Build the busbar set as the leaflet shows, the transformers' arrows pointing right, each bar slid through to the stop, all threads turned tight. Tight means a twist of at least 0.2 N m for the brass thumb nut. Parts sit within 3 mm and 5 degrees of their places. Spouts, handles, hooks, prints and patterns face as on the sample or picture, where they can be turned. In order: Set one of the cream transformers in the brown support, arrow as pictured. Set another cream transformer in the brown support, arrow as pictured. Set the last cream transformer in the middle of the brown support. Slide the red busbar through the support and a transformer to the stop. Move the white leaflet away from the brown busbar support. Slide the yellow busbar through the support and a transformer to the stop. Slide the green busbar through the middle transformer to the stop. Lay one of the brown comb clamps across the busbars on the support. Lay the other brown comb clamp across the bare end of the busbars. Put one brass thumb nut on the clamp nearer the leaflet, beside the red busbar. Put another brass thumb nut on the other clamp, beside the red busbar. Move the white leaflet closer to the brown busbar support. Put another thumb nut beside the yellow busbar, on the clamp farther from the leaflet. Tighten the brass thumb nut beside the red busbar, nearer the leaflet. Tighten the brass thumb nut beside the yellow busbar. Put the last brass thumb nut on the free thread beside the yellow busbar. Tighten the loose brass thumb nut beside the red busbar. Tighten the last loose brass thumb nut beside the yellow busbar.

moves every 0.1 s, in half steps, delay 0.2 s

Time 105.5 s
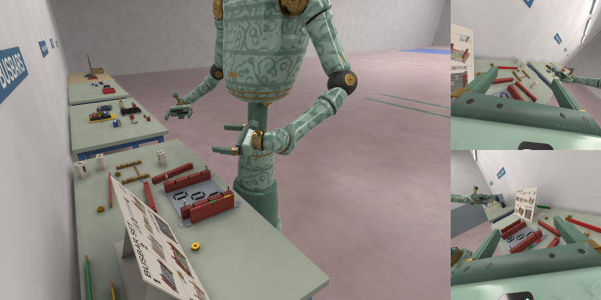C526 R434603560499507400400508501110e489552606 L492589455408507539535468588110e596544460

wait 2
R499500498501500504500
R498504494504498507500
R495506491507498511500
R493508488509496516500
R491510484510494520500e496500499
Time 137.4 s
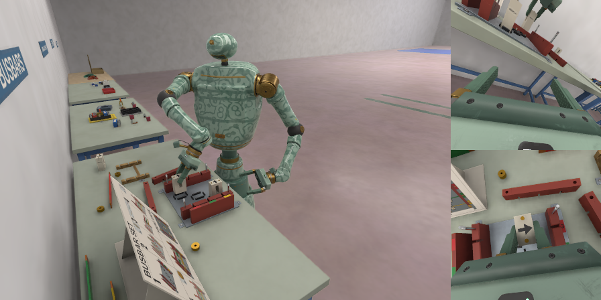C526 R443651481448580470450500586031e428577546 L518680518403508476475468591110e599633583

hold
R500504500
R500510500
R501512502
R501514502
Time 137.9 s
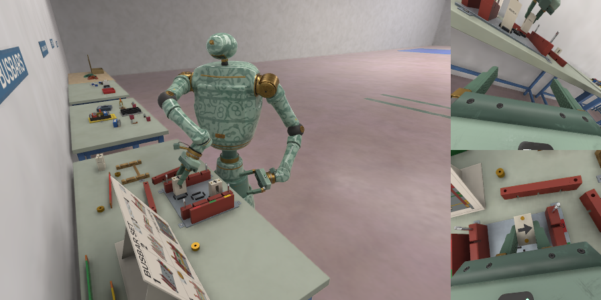C526 R443653481448580470450500587031e429578546 L518680518403507476475468591110e599633583

R500512500
R500510500
R501510502
R501508502
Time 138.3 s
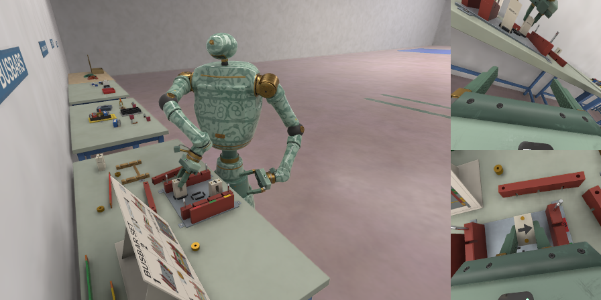C526 R443656481448580470450500587031e429580547 L518680518403507476475468591110e599633583

hold
R500500500
hold
hold
R501500502500500500514
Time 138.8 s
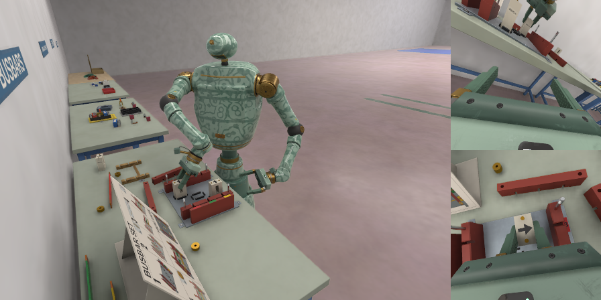C526 R443657481448580470450500587031e430581547 L518680518403507476475468591110e599633583

hold
hold
hold
R500494500
R500482500
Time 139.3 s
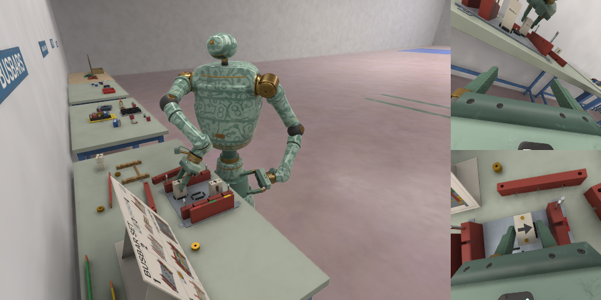C526 R443657481448580470450500587045e430581547 L518680518403507476475468591110e599633583

R498462501
R497442503
R480432511502502499500
R453432527501504498500
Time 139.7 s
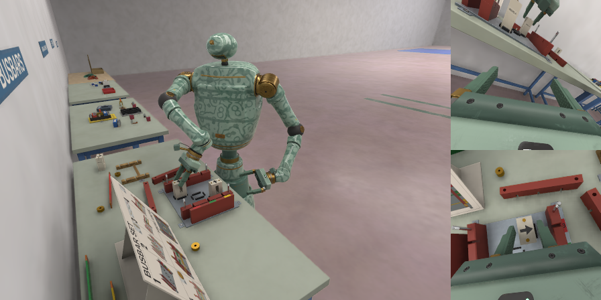C526 R443649481448580470450500587045e427575546 L518680518403507476475468591110e599633583

R428444542501506498532
R412462550501506498500
R405478554
R403490557502506499500
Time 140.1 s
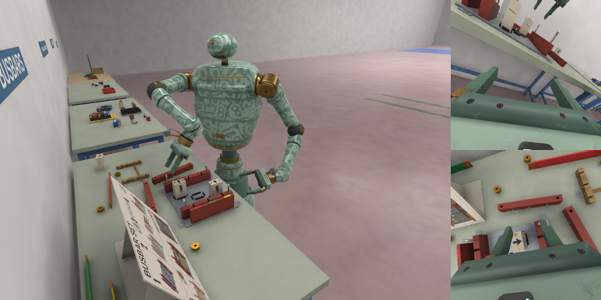C526 R429637490448581472453501588077e411564552 L518680518403507476475468591110e598633583

R401498557502506499500
R401500557501506498500
R403502557501506498500
R403504557502506499500
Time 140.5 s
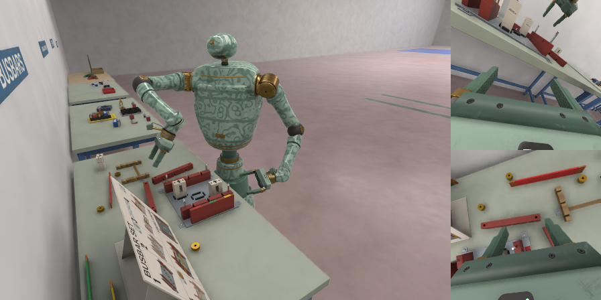C526 R408636502449582474456501590077e391560564 L518680518403507476475468591110e599633583

R405504556502504499500
R405504556501504498500
R405504554501506498500
R405504554502506499500e458496575
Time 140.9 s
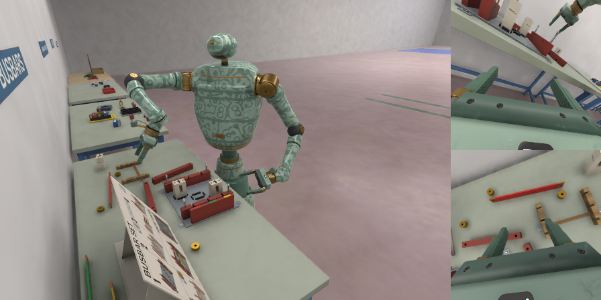C526 R387637515449583476459501591077e377560581 L518680518403507476475468591110e599633583

R405504556502506499500
R405502556501504498500
R405504556501504498500
R405504554500506500500
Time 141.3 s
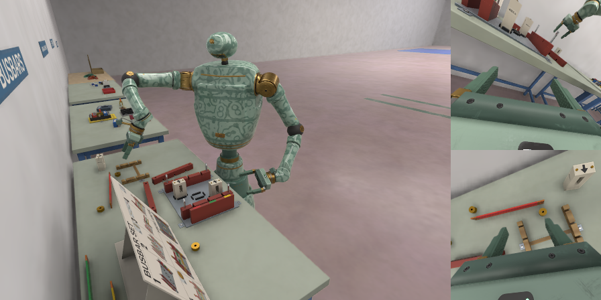C526 R365638528450584479462500593077e368560599 L518680518403507476475468591110e598633583

R405504554500506500500
R407504556501504498500
R407508554501504498500
R407512554502506499500
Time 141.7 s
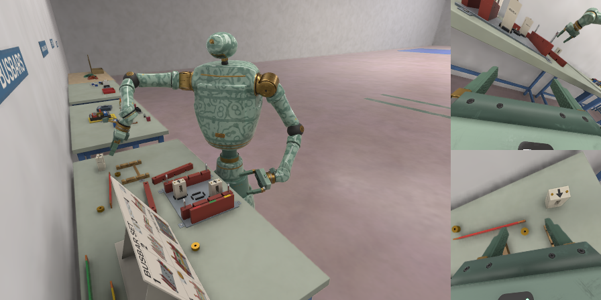C526 R345639540451585482466500594077e364563616 L518680518403507476475468591110e598633583

R416516549500504500500
R430520541500504500500
R450520530
R471518516500502500500
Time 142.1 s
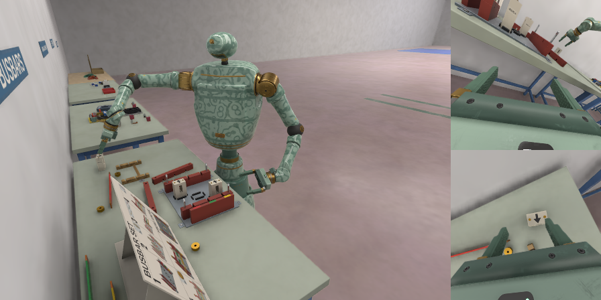C526 R326643551451586484469500595077e364567625 L518680518403507476475468591110e598633583

R489514507
R498506501
R500500500
hold
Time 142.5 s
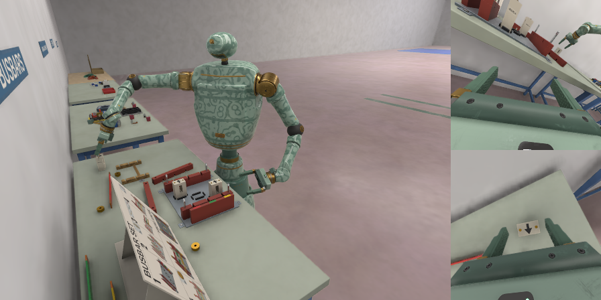C526 R322646553451586484470500595077e364568625 L518680518403507476475468591110e598633583

hold
R500506500
R498514501
R497528503
R497538503
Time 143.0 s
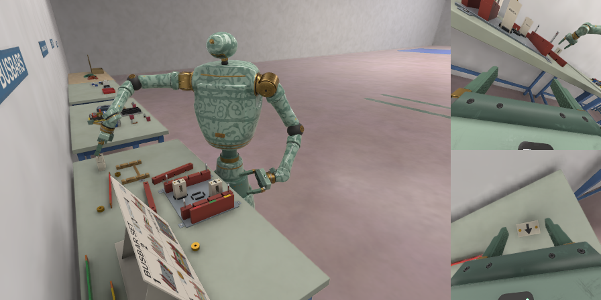C526 R322648553451586484470500595077e364568625 L518680518403507476475468591110e598633583

R499540502
R502536499
R500526500
R500516500
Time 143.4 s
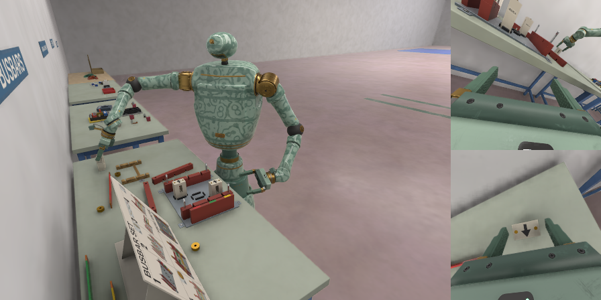C526 R321656554451586484470500595077e364571621 L518680518403507476475468591110e598633583

hold
hold
R500500500500500500460
R500500500500500500460
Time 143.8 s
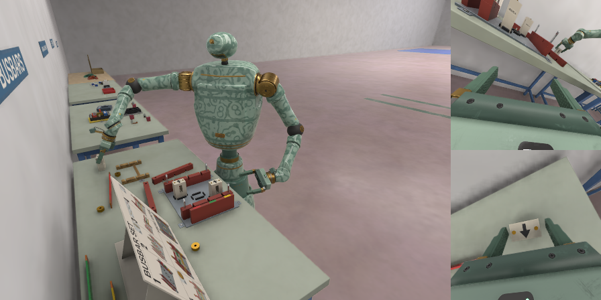C526 R321659553451586484470500595077e364572620 L518680518403507476475468591110e598633583

R502500501500500500460
R502500501500500500490
R500500500500500500490
R500500500500500500490
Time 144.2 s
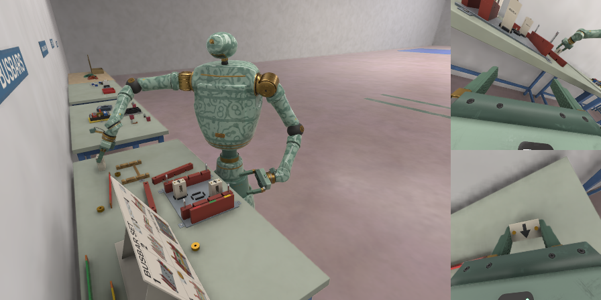C526 R322659553451586484470500595052e364572620 L518680518403507476475468591110e598633583

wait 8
R500490500
R500478500
R500454500500494500500
R501432498500486500500
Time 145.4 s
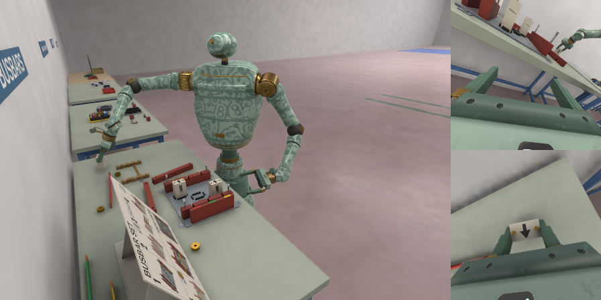C526 R322657553451586484470500595052e364571621 L518680518403507476475468591110e598633583

R502414499500480500500
R503402497500476500500
R514398490500476500500
R530402482500474500500
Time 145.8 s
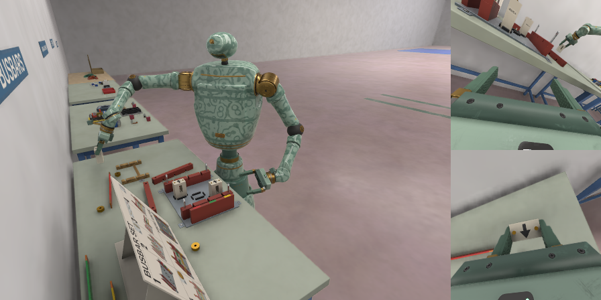C526 R322642553453586479459500591052e364567631 L518680518403507476475468591110e598633583

R556422470500474500500
R578446459500474500500
R590472451500472500500
R598490449500472500500
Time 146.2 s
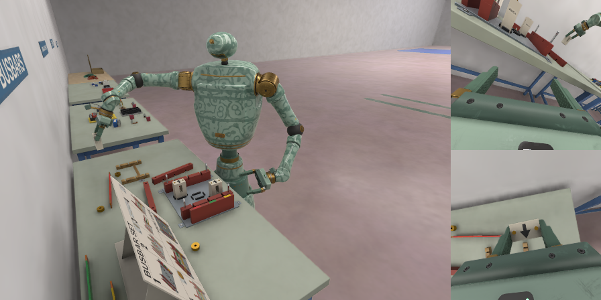C526 R331623548458586470442500581052e365565635 L518680518403507476475468591110e598633583

R598500449500474500500e497482464 Le500502500
R598500449499474498500e499480457
R601500450499474498500e502484452
R601502450500472500500e502484446
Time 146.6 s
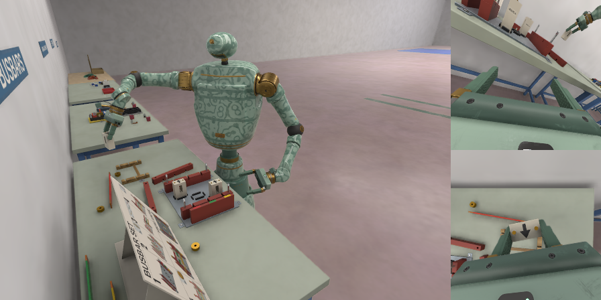C526 R352621537465585462426500568052e364562627 L518680518403507476475468591110e598633583

R599500451500472500500
R599500451499474498500
R599500451499474498500
R599500451500472500500
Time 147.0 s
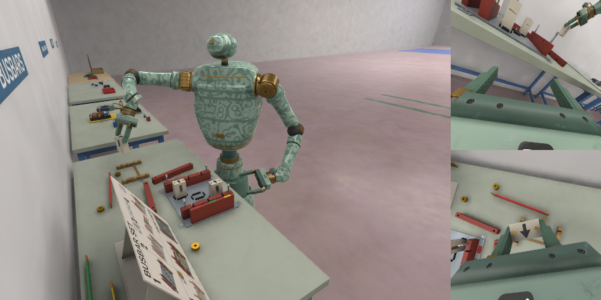C526 R374621525473586456414500551052e365559614 L518680518403507476475468591110e598633583

R599500453500472500500e520484428
R599500453499474498500e524484427
R599500453499474498500e528492426
R599500451498474501500e532494425
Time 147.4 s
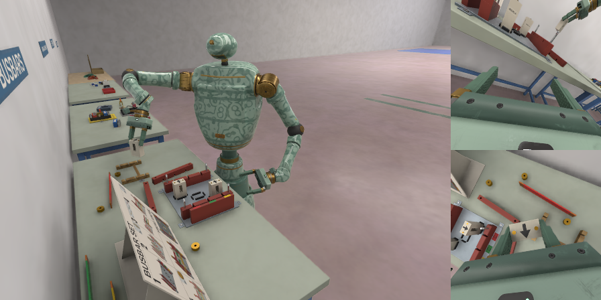C526 R396621514483586451405500532052e369556598 L518680518403507476475468591110e598633583

R597500453498474501500
R599498453500472500500
R599500453499472498500
R597500453499474498500
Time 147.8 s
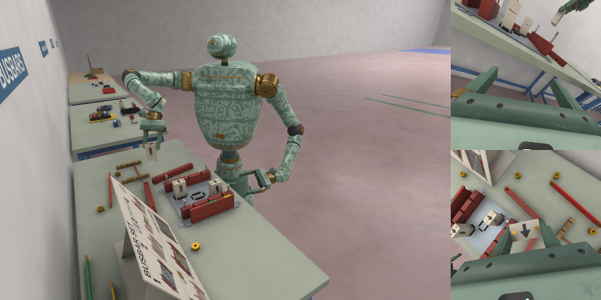C526 R418622503493586449401499513052e377555581 L518680518403507476475468591110e598633583

R597500453500474500500e555500436
R599500453498474501500e558504439
R599504453498474501500e561512442
R595512454499472498500e564516446
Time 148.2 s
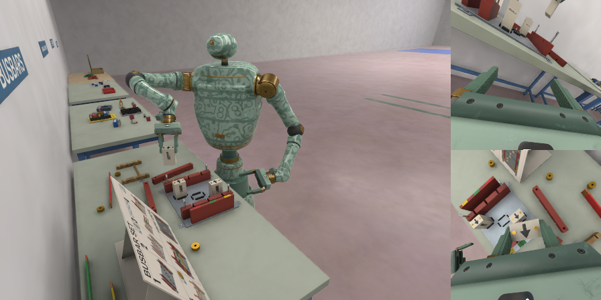C526 R440622492504586449400500492052e389556567 L518680518403507476475468591110e598633583

R586532458499472498500
R574556466498474501500
R546578479498474501500
R521592492498474499500
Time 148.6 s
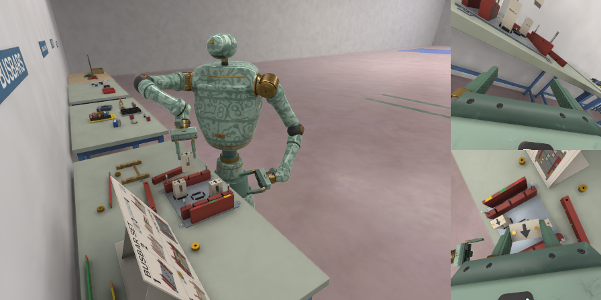C526 R460628482515586451404500471052e403563555 L518680518403507476475468591110e598633583

R504588499499478498500
R498574501500482500500
R498550501498488501500
R499528502498494501500
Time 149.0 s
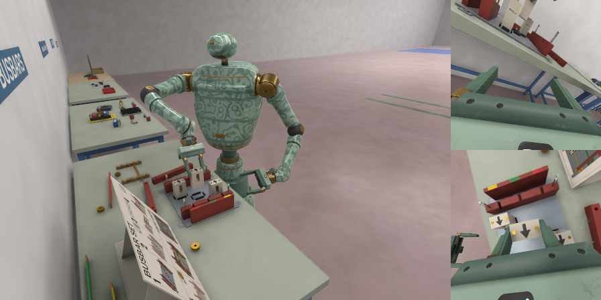C526 R465647480524586454411500454052e406576554 L518680518403508476475468591110e598633583

R497512503
hold
hold
hold
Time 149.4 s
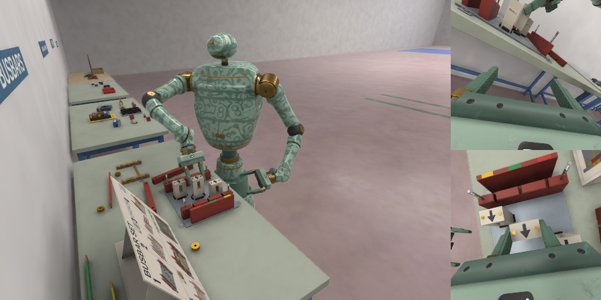C526 R465652480525585455413500451052e406579554 L518680518403507476475468591110e598633583

R500508500
R499516498500498500500
R502518499
R502514499
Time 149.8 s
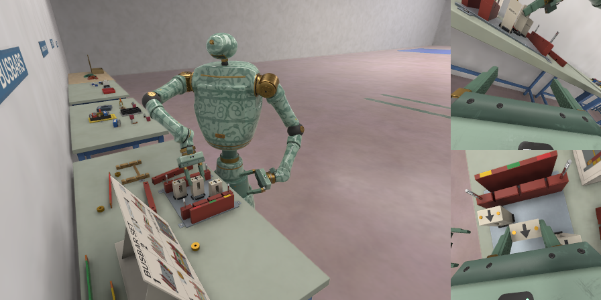C526 R465654480526586455413500450052e407580554 L518680518403507476475468591110e598633583

R501512502
R501510502
R500506500
hold
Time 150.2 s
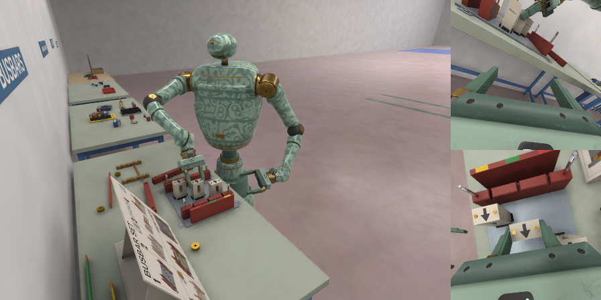C526 R465657479526585455414500450052e407582554 L518680518403507476475468591110e598633583

hold
R500504500500500500514
hold
hold
hold
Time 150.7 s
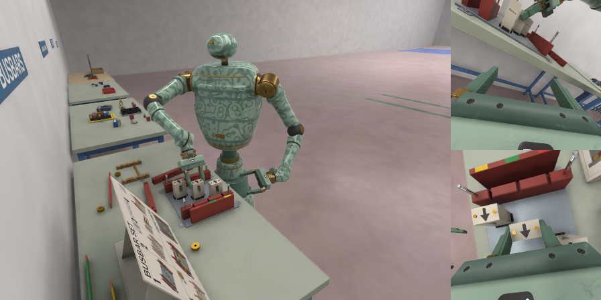C526 R465658479526586455413500450066e408583554 L518680518403507476475468591110e598633583

R499492502
R501480502
R500462500
R496444501
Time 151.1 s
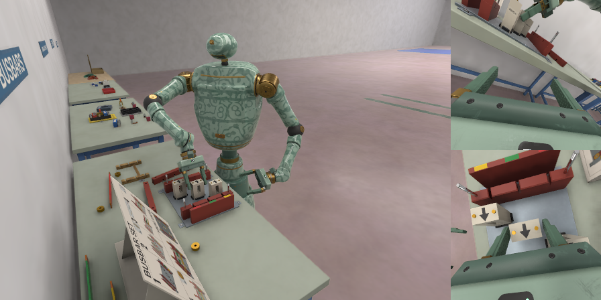C526 R465657480526586455413499450066e407581554 L518680518403507476475468591110e598633583

R476432504
R445434513500502500500
R418450520500504500460
R403474524502504499460e434474547
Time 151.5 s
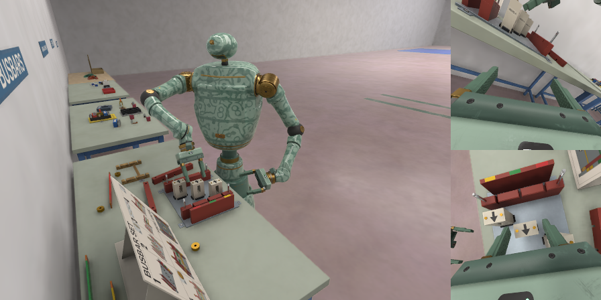C526 R462644480525585455413499450066e400573557 L518680518403507476475468591110e598633583

R395492524502502499470e435486552
R393502525500502500500e438498556
R393510525500504500500e445504556
R395514524e452506554
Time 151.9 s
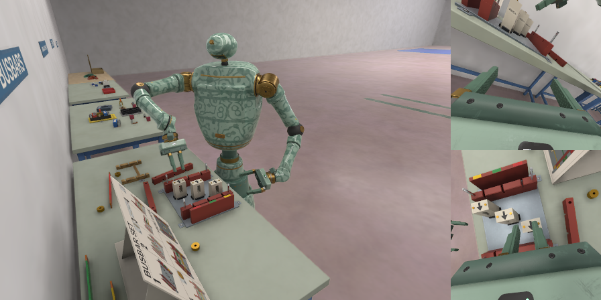C526 R440639485525585454412500452024e386569569 L518680518403507476475468591110e598633583

R395516524500502500500
R395516524500504500500
R395516524500504500500
R397514523
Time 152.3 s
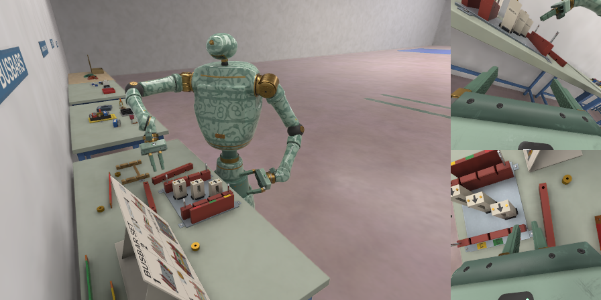C526 R416642491524585453411500454024e376572581 L518680518403507476475468591110e599633583

R395516524500504500500
R395516524
R395516524500504500500
R397518523
